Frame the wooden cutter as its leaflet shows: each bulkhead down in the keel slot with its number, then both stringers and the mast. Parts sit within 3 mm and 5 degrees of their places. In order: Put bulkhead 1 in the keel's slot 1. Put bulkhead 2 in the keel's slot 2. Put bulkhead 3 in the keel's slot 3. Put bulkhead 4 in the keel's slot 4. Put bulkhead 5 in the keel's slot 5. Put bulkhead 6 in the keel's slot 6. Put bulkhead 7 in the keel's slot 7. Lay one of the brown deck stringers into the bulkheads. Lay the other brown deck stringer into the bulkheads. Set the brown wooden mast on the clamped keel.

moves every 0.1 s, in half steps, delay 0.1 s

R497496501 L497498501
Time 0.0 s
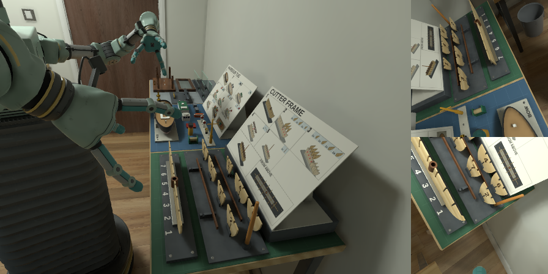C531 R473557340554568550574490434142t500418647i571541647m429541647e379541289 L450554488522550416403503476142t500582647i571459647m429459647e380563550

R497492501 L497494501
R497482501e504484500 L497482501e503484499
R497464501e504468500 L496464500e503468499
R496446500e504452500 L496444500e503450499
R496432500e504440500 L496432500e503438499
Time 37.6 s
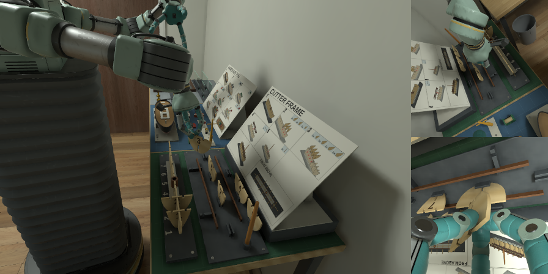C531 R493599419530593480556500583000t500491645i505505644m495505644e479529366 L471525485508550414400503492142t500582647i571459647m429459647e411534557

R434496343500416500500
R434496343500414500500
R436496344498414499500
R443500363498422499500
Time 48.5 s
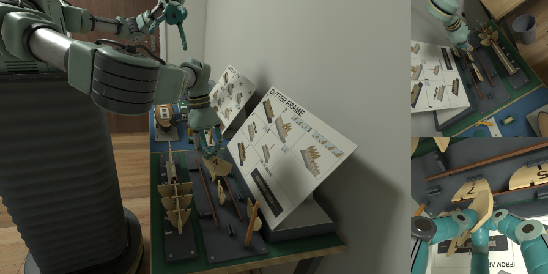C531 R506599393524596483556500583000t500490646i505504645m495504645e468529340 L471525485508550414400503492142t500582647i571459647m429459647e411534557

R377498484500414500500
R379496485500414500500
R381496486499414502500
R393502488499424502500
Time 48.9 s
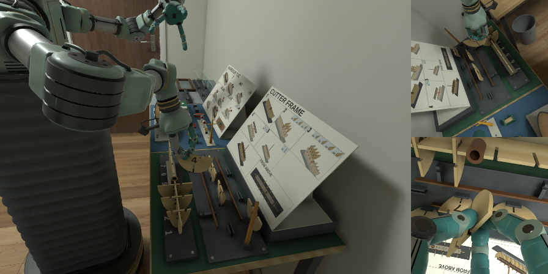C531 R488599391530595496514500599000t500490646i505504645m495504645e458530327 L471525485508550414400503492142t500582647i571459647m429459647e411534557

R415510489502438501500
R442512493502460501500
R467508495500478500500
hold
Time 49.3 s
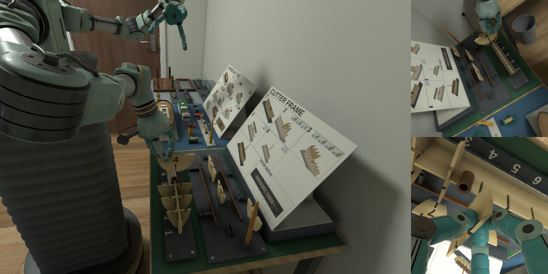C531 R475601390529596506481500598000t500490646i505504645m495504645e449529319 L471525485508550414400503492142t500582647i571459647m429459647e411534557

hold
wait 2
R497498501
R496502503501500498500
R496506505502500496500
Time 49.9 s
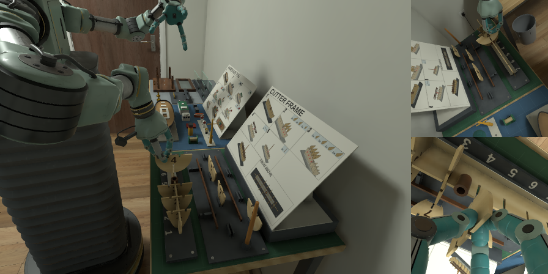C531 R474601390529596506479500598000t500490646i505504645m495504645e448530318 L471525485508550414400503492142t500582647i571459647m429459647e411534557

R496512505
R496516503
R497522501
R497528501
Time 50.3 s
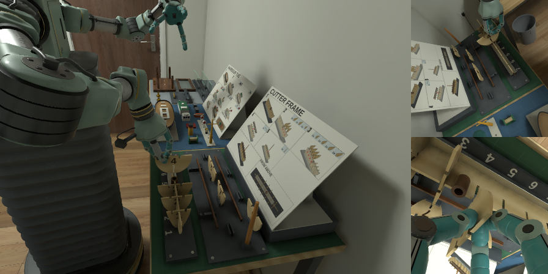C531 R474603390530595507479500598000t500490646i505504645m495504645e448531318 L471525485508550414400503492142t500582647i571459647m429459647e411534557

R496532500
R496534500
R497530501
R497526501
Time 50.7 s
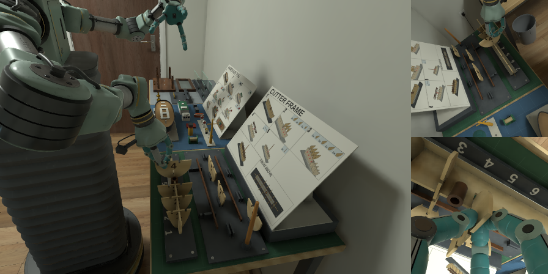C531 R474608390530595507479500598000t500490646i505504645m495504645e448533319 L471525485508550414400503492142t500582647i571459647m429459647e411534557

R497520501
R497516501
R497510501
hold
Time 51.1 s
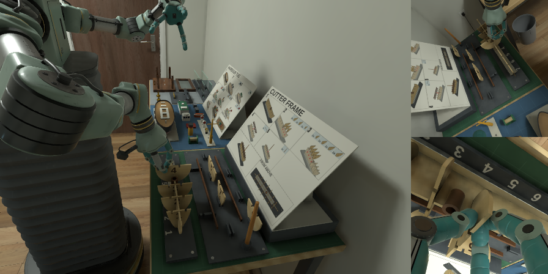C531 R474612390530595507479500598000t500490646i505504645m495504645e449535319 L471525485508550414400503492142t500582647i571459647m429459647e411534557

hold
hold
R497506501
R497516501498500499500
R497526501
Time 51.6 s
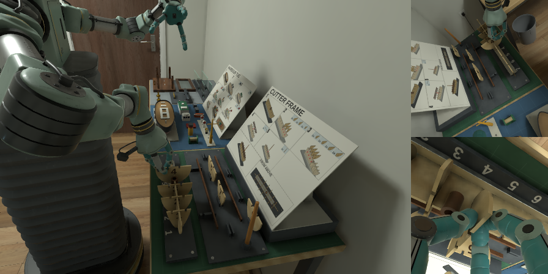C531 R474613390530595507479500598000t500490646i505504645m495504645e449535320 L471525485508550414400503492142t500582647i571459647m429459647e411534557

R496532500
R497528501
R497520501
R497512501
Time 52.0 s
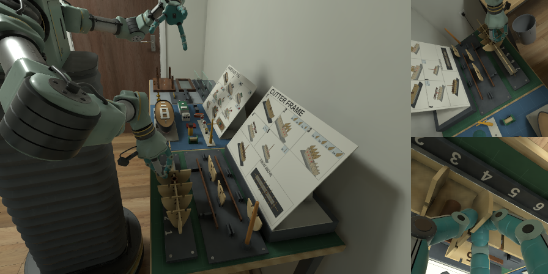C531 R474618390530595506479500598000t500490646i505504645m495504645e449538321 L471525485508550414400503492142t500582647i571459647m429459647e411534557

R497506501t500522486i475485478m525485478
Rt500508496i490494494m509494494
Rt500499500i501500500m499500500
Rt500498500i502501500m498501500
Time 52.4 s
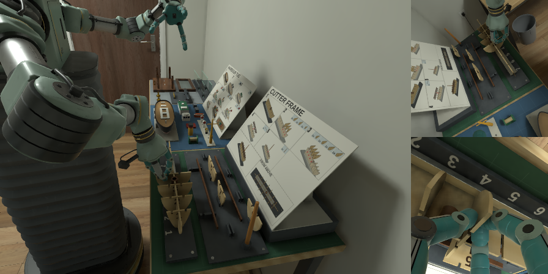C531 R474620390530595506479500598000t500490646i505504646m495504645e449539321 L471525485508550414400503492142t500582647i571459647m429459647e411534557

Rt500497500i503501500m498501500
Rt500497499i503501499m498501499
hold
Rm498501500
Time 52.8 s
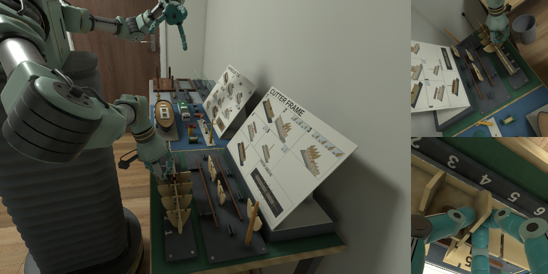C531 R474620390530595506479500598006t500486646i508505646m492505646e449539321 L471525485508550414400503492142t500582647i571459647m429459647e411534557

Rt500500501i503502501m497502501
Ri504502501m496502501
Rt500500501
Ri503501501m497501501
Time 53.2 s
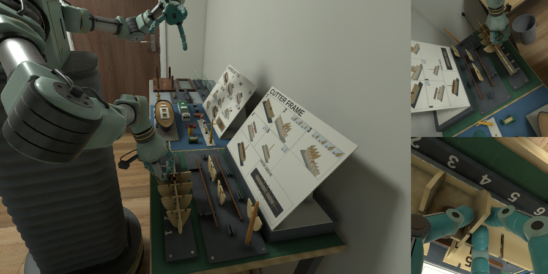C531 R474620390530595506479500598012t500485646i511507646m489507646e449539321 L471525485508550414400503492142t500582647i571459647m429459647e411534557

hold
hold
R497480501
R499462502
R506438507500508500500
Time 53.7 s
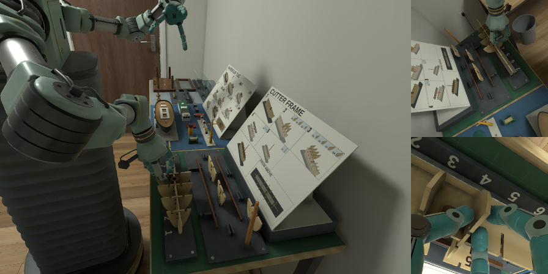C531 R474619390530595506479500598015t500485647i513508647m487508647e449538321 L471525485508550414400503492142t500582647i571459647m429459647e411534557

R513428515500518500500t500496500i504502500m496502500
R532440530502540501500t500495500
R549460547501560503500e570502568
R563480558501576503500e587506593
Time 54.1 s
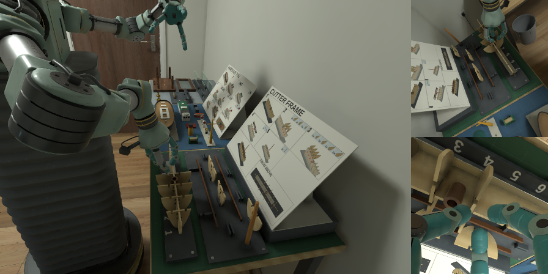C531 R477610392531595503490500600021t500481647i516509647m484509646e451535322 L470525485508550414400503492142t500582647i571459647m429459647e411534557

R570492564501584503500e588510605
R574494563501586503500e581508611
R574496563502588501500e574504612
R574496563502588501500
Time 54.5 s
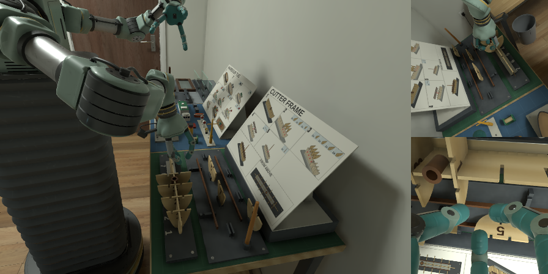C531 R488609401527596491534499594024t500480647i517510647m483510647e464537336 L471525485508550414400503492142t500582647i571459647m429459647e411534557

R572496563502588501500
R572496563501588503500
R574498563501588503500
R574516563502588501500
